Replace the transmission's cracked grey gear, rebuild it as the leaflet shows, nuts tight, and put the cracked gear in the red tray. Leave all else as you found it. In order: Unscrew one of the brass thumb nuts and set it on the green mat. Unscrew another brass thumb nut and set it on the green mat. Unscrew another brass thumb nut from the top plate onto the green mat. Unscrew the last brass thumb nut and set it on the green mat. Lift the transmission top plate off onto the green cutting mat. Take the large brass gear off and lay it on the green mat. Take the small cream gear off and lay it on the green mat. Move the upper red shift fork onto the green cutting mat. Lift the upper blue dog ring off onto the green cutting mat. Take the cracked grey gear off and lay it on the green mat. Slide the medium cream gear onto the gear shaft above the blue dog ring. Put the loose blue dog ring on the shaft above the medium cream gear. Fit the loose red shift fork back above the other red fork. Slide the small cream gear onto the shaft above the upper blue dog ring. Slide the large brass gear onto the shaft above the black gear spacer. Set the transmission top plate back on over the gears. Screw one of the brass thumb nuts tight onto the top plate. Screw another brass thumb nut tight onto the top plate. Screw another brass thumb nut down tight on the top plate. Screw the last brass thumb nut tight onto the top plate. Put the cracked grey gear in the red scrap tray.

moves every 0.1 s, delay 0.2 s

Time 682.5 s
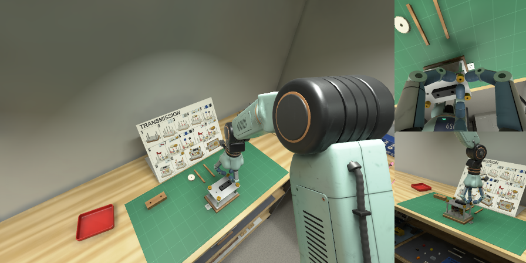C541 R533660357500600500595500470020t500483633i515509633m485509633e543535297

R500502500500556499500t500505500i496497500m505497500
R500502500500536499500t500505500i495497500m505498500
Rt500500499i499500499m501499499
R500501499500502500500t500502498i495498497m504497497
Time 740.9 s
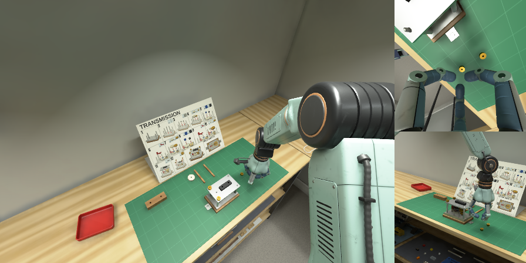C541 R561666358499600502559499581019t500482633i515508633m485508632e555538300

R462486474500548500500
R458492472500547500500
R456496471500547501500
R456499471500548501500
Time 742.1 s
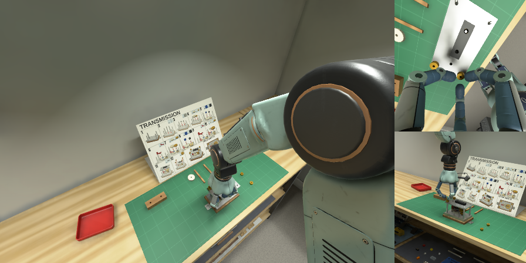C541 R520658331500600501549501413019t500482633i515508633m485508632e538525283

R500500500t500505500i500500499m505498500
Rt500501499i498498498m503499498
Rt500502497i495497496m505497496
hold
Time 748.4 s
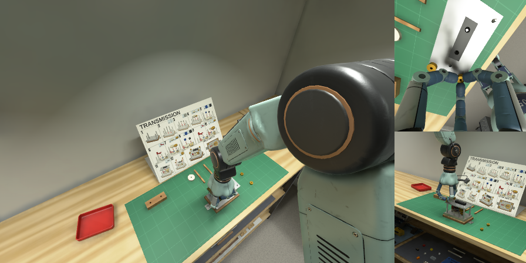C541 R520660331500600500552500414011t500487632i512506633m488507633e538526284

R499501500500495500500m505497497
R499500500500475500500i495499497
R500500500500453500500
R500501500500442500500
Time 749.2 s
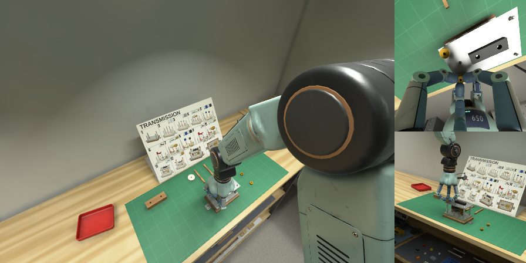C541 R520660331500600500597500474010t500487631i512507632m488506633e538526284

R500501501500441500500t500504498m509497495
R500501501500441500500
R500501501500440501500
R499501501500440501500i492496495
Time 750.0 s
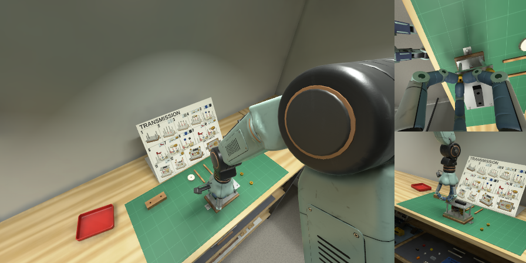C541 R520660331500600500504500600010t500487632i511507632m488506633e538526284

R499501501500440500500
R499501501500441500500
R499501501500441500500
R499501501500441500500
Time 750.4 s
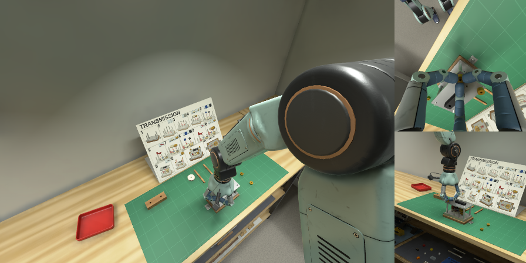C541 R520660331500600500424499565010t500487632i511507632m488506633e538526284

R499501501500439500500
R499501501500441500500
R499501501500442500500
R499501501500441500500
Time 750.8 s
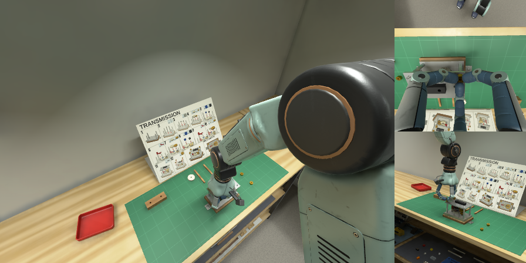C541 R520660331500600500402500481010t500487632i511506632m488506633e538526284

R499501500501440500500t500503498i494496495m507499496
R499501500500440500500t500501500i498499499m503500499
R499501500500450500500t500499500i501501500m499500500
R499501500500490500500t500496500i503502500m497502500
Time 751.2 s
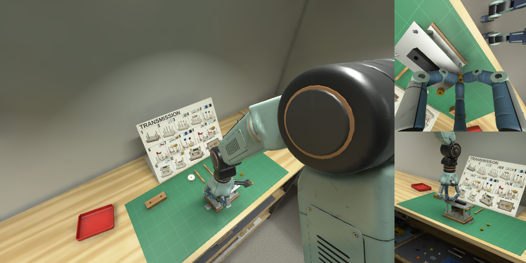C541 R520660331500600500444500417010t500487632i512507632m488506633e538526284

R499501500500534500500m496502500
R500500500500556500500
R500500500500560500500
R500500500500560500500m499501500
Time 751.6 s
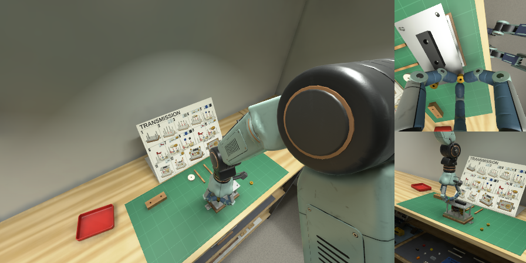C541 R520660331500600500469500405015t500484632i514508632m486507632e538526284

R500500500500559500500t500499501m500501500
R500500500500560500500
R500500500500560500500
R500500500500560500500
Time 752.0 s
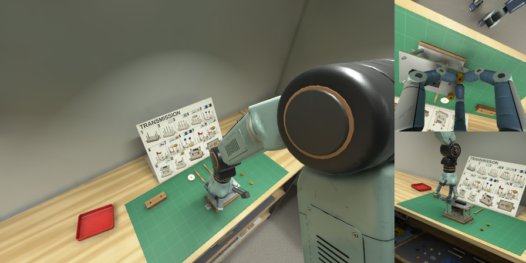C541 R520660331500600500406500465018t500483632i515508632m485508633e538526284

R500500500500559500500
R500500500500560500500
R500500500500559500500
R500501501500560500500
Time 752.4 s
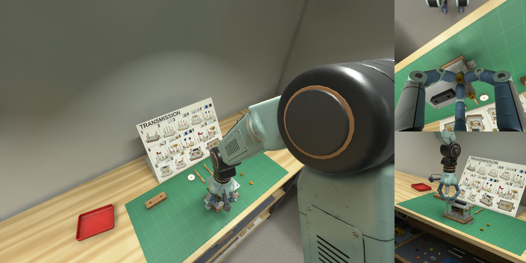C541 R520660331500600500414500552019t500483632i515508632m485509633e538526284

R500501501500559500500
R500500500500559500500
R500500499500559500500
R500500500501560500500
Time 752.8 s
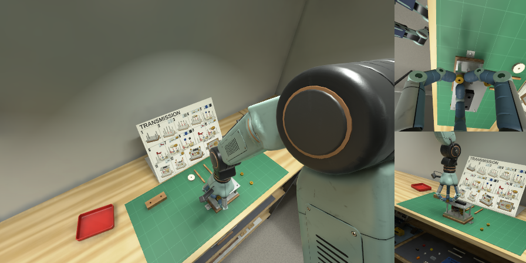C541 R520661331500600500487500599019t500483632i515508632m485509633e538526284

R500500500501560500500
R500500500500559500500
R500500500500560500500
R500500500500560500500
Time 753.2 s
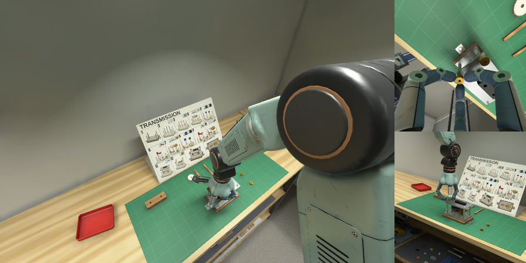C541 R520661331500600501569499572019t500483632i515508632m485509633e537526284

R500500500500558500500
R500500500500559500500
R500500500500559500500t500505500i496498500m504498500
R500500500501560500500
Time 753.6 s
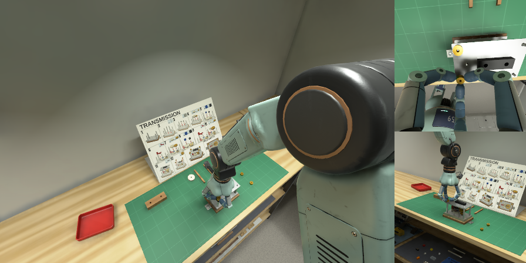C541 R520661331500600500600500502019t500483632i515508632m485509633e537526284

R500500500501555500500t500505500i496498500m504498500
R500500500500534500500t500504500i500501500m500500499
Rt500500499i498500499m501499499
Rt500502498i494498497m504497497
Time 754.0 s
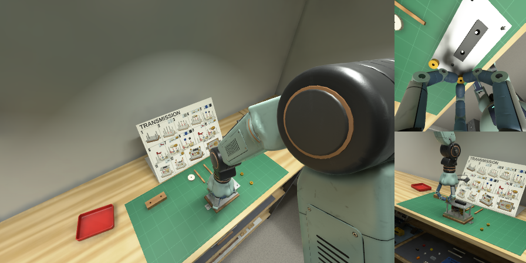C541 R520661331500600501557501418012t500487633i513507633m488508633e538526284

R500500499500500500500t500504496i491496494m508495495
Rt500505497i491496494m508495495
R500500500500496500500
R500500500500475500500
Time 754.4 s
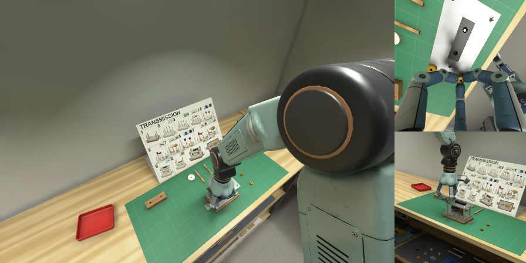C541 R520661331500600501548501412010t500488632i512506633m488507632e538526284

R500500500500453500500t500503498i492497495m507497496
R500500500500443500500i493497495m506497496
R500500500500440500500i492497495m507497496
R500500500500440500500t500504497i491496494m508497495
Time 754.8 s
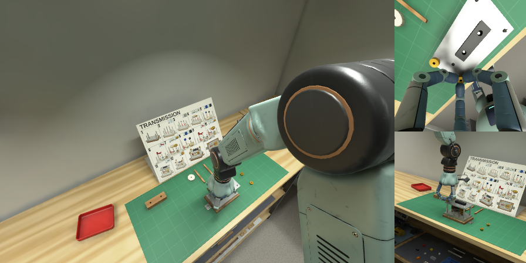C541 R520660331500600501576501435010t500488632i512506633m488506632e538526284

R500500500500440500500
R500500500500441500500
R500500501500440500500
R500500501500441500500
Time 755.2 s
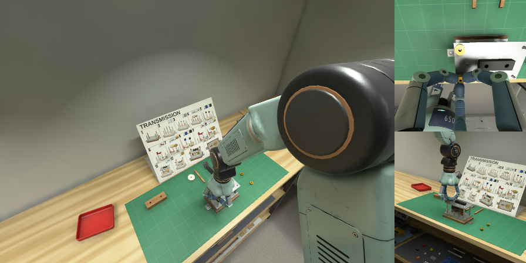C541 R520660331500600500598500518010t500488632i512506633m488506632e538526284

R500500501500441500500
R500500501500441500500
R500500501500440500500
R500500501500441500500
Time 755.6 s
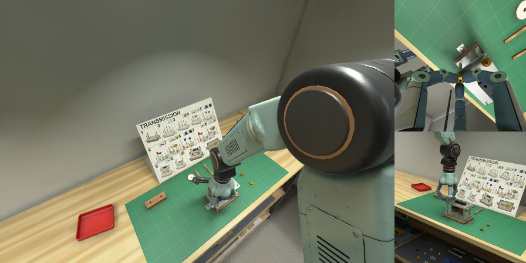C541 R520660331500600501547500588010t500487632i511506632m488506632e538526284

R500500501500440500500
R499500502500440500500
R499500502500440500500
R499500501500440500500
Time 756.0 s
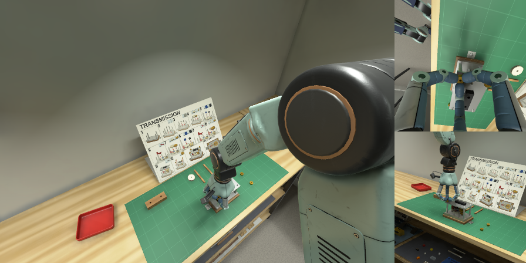C541 R520660330500600501471499596010t500487632i511506632m488506632e538526284

R499500501500441500500t500505497m509499495
R499500501500441500500
R499500501500441500500
R499500501500440500500
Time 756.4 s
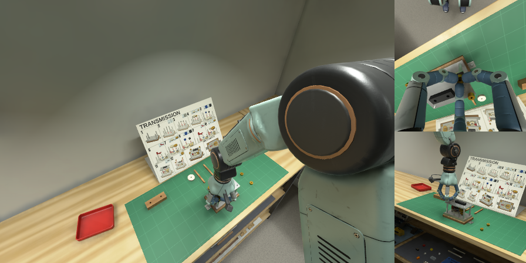C541 R520660330499600501407499537010t500487632i511506632m488506632e538526284

R499500501500440500500
R499500501500440500500
R499500501501440500500t500504498i493497496m507499497
R499500501501441500500t500501499i498499498m502500499
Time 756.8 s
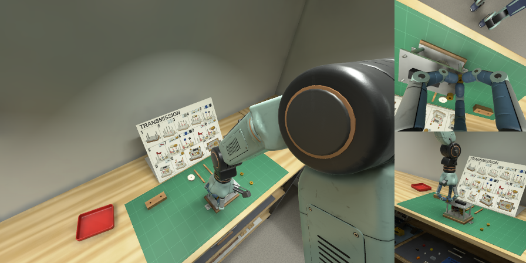C541 R520660331499600500419499441010t500487632i512506633m488506632e538526284

R499500500500449500500t500499500i501500500m499500500
R499501500500490500500t500496500i503501500m497501500
R499501500500534500500i503501500m496502500
R500500500500555500500
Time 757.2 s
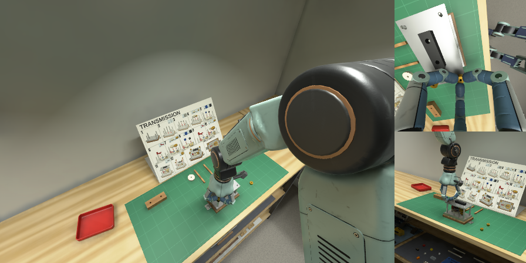C541 R520660331499600500491500400011t500487631i512506633m488506632e538526284

R500500500500560500500i501501500m499501500
R500500500500560500500i501501500
R500500500500558500500i500501500
R500500500500559500500t500499501i500501500
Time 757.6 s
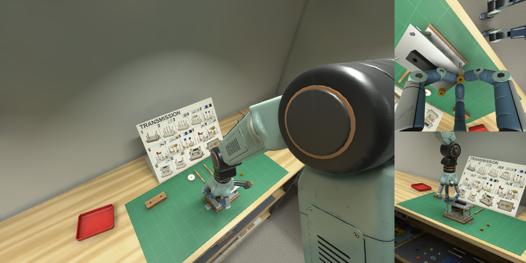C541 R520660331499600501430500429018t500484632i515507633m485508632e538526284

R500500500499560500500m500501500
R500500500499559500500
R500500500500560500500
R500500500500560500500
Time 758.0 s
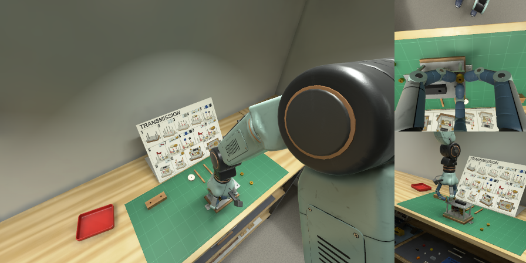C541 R520660331500600501400500509018t500483632i515508633m485508632e538526284

R500500500500559500500
R500501500500559500500
R500501500500559500500
R500500500500559500500
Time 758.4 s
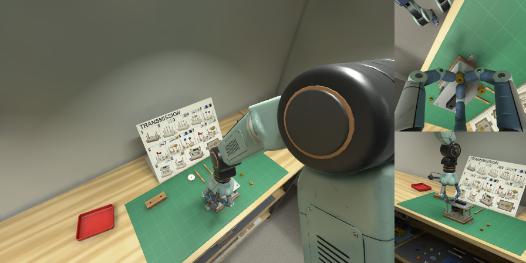C541 R520660331500600500445500584019t500483633i515508633m485509632e538526284

R500500500500560500500
R500500500500559500500
R500500500501559500500
R500500500501559500500
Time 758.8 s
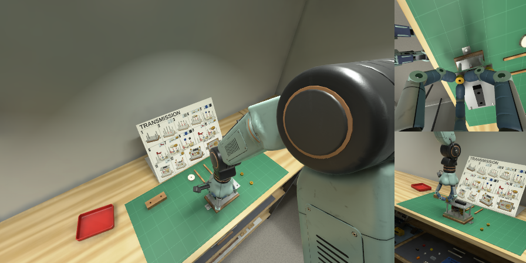C541 R520661331500600500532500595019t500483633i515508633m485509632e538526284

R500500500500559500500
R500500500500559500500
R500500500500559500500
R500500500500559500500
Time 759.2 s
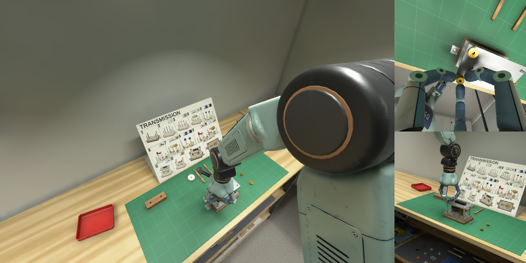C541 R520661331500600500594500534019t500483633i515508633m485509632e538526284

R500500500500560500500t500505500i495498500m504498500
R500500500500559500500
R500500500500555500500t500505500i495498500m504497500
R500500500500534500500t500504500i500500499m499500500
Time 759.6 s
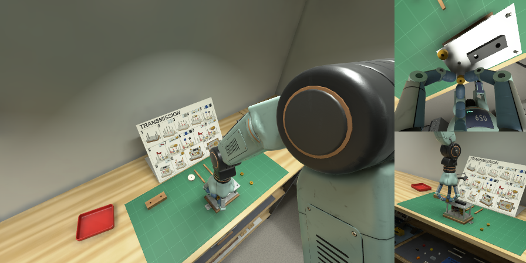C541 R520661331500600500586500448017t500484633i515508633m486509632e538526284

R500500500500513500500t500501498i496499497m502498498
Rt500503497i493497495m505496496
Rt500504495i490495493m508495494
Rt500503498i493497496m505497497
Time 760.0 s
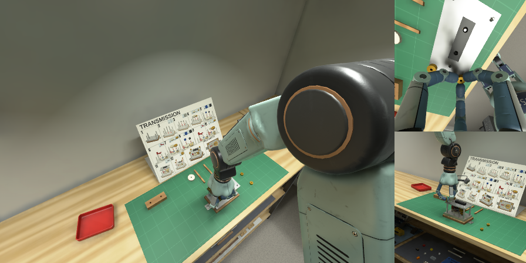C541 R520660331499600500548500412012t500488633i513507633m487508633e538526284

Rm505498497
R500500500500487500500
R500500500501463500500
R500500500501446500500m506498497
R500500500500442500500i493496496m507498496
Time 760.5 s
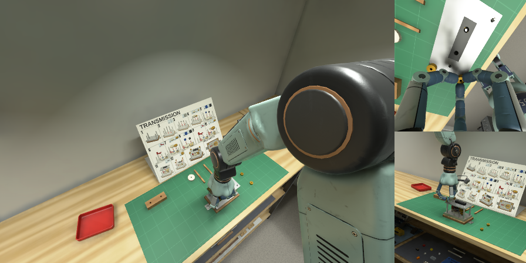C541 R520661331499600500554500416010t500488632i512506632m488506632e538526284

R500500500500441500500t500504497i492496495m508498495
R500500500500441500500m509498495
R500500500500441500500
R500500501500441500500
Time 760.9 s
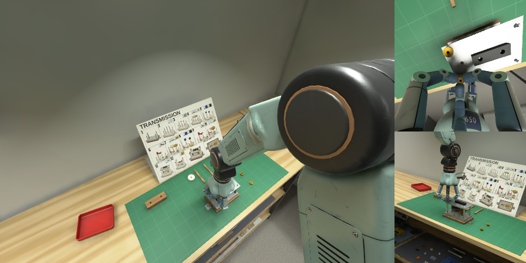C541 R520660331499600501599501485010t500488632i511506632m487506632e538526284

R500500501500440500500
R500500501500441500500
R500500501500440500500
R500500501500441500500
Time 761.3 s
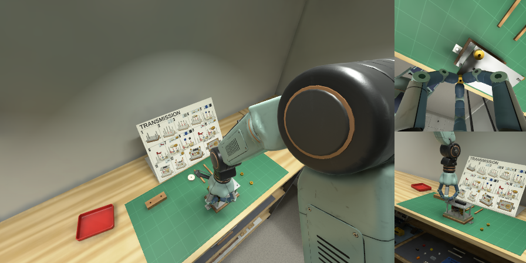C541 R520660331500600501574500568010t500488632i511506632m487506632e538526284

R500500501500440500500
R499500502500441500500
R499500502500440500500
R499500501500439500500
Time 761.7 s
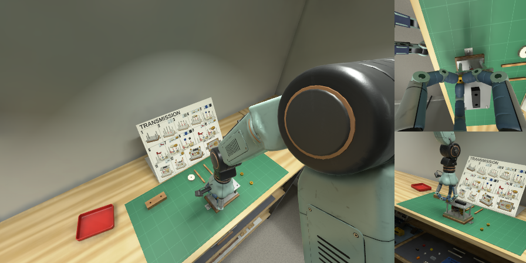C541 R520660330500600501493499600010t500488632i511506632m488506632e538526284

R499500501500440500500
R499500501500441500500
R499500501500441500500i493496495m509499495
R499500501500441500500
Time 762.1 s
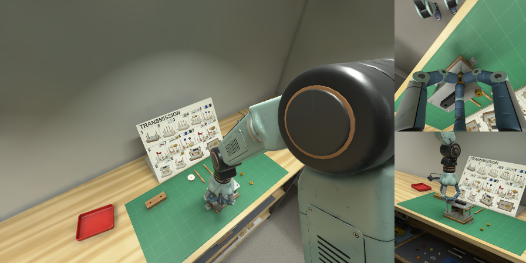C541 R520660330500600500424499565010t500487632i511506632m488506632e538526284

R499500501500442500500
R499500501500441500500
R499500501501440500500
R499500500501441500500
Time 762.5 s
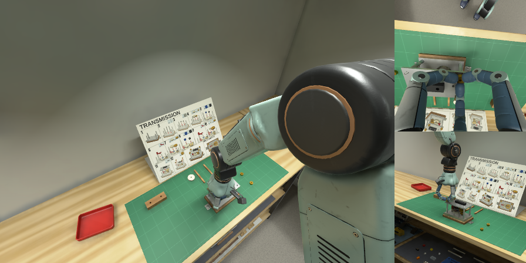C541 R520660331499600500404499471010t500487632i512506632m488506632e538526284

R499500500500442500500t500502499i496498498m504499498
R499500500500441500500t500499500i499500500m500499500
R499500500500468500500t500498500i502501500m498501500
R500500500500515500500t500496500i503501500m497502500
